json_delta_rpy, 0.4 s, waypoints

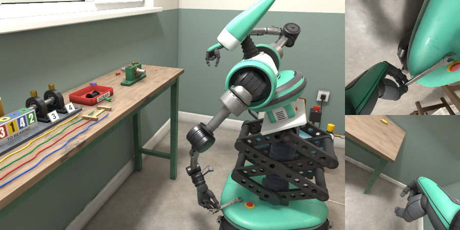R 430 -349 832, -5 0 -100, 98 -18 -5, 17, tips 15 24 125, 15 69 125, 6 44 75, -10 40 67, -21 39 60. L 219 221 268, -83 56 -8, -7 3 100, 0, tips 16 -41 124, 25 -56 125, 7 -56 125, -10 -42 56, -21 -41 52. Base. Camera 43 1300 1227, 33 -85 -40, -93 -37 1

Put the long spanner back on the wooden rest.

{"right": {"grip": 0.17, "thumb": {"thumb_x": 0.1, "thumb_y": 0.2, "thumb_z": -0.8}, "index": {"index_x": -0.3, "index_y": 0.2, "index_z": 0.0}, "middle": {"middle_x": -0.1, "middle_y": -0.1, "middle_z": 0.0}, "ring": {"ring_x": -0.1, "ring_y": 0.0, "ring_z": 0.1}, "little": {"little_x": -0.4, "little_y": 0.0, "little_z": -0.2}}, "left": {"position": {"x": 22.9, "y": 33.0, "z": 89.5}, "rotation": {"roll": 24.7, "pitch": -11.0, "yaw": -1.5}, "thumb": {"thumb_x": 3.2, "thumb_y": -28.5, "thumb_z": -14.5}, "index": {"index_x": -4.9, "index_y": 16.8, "index_z": -7.9}, "middle": {"middle_x": -2.0, "middle_y": 13.1, "middle_z": -6.0}, "ring": {"ring_x": -0.8, "ring_y": -1.7, "ring_z": -0.7}, "little": {"little_x": 0.0, "little_y": -0.9, "little_z": -0.9}}, "base": {"forward": -0.2, "left": 0.0, "turn_left": 0.0}}
